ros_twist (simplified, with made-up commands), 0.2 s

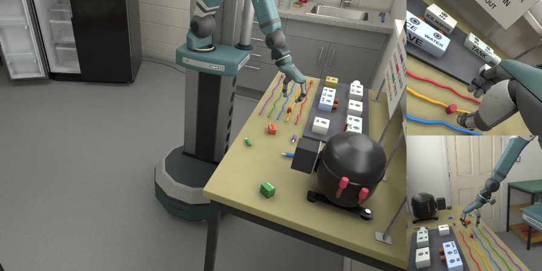R 193 466 77, 0 0 -100, 30 95 0, 41, tips 15 19 125, 24 75 126, 6 75 126. Base. Camera 1388 559 643, -77 -30 -57, -40 92 5

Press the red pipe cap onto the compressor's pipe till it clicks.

twist: {linear: {x: -0.006, y: -0.001, z: -0.013}, angular: {x: -0.04, y: 0.00, z: 0.01}}
gripper: {position: 0.041}
thumb: {thumb_x: 0.000, thumb_y: 0.000, thumb_z: 0.000}
index: {index_x: 0.000, index_y: 0.000, index_z: 0.000}
middle: {middle_x: 0.000, middle_y: 0.000, middle_z: 0.000}
cmd_vel: {linear: {x: 0.000, y: 0.000}, angular: {z: 0.00}}
